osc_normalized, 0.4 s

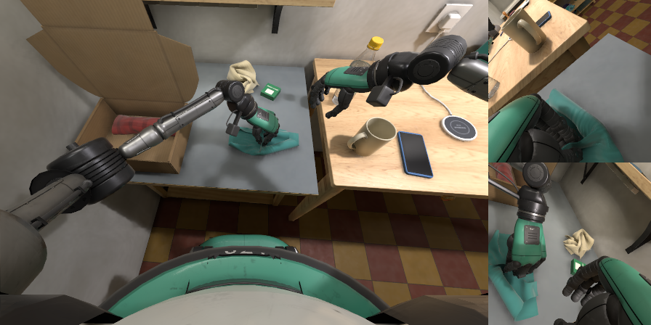R 479 -206 172, 5 5 -100, 74 67 7, 30, tips 15 24 124, 21 69 125, 4 70 125, -12 70 122, -28 72 110. L 478 -67 16, 1 -1 -100, 10 100 -1, 0, tips 15 -35 125, 22 -48 125, 3 -48 124, -13 -47 121, -28 -49 109. Base. Head 0 55. Camera 128 0 543, 46 0 -89, 0 -100 0

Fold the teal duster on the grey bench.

[0.000, 0.000, 0.000, 0.000, 0.000, 0.000, 0.37, 0.000, 0.000, 0.000, 0.000, 0.000, 0.000, 0.000, 0.000, 0.000, 0.000, 0.000, 0.000, 0.000, 0.000, 0.000, -0.005, 0.000, -0.009, 0.000, 0.000, 0.000, 1.00, 0.001, -0.013, -0.006, -0.001, 0.006, -0.006, 0.000, 0.000, 0.000, 0.000, 0.000, 0.000, 0.000, 0.000, 0.000, 0.000, 0.000, 0.000, 0.000, 0.000]
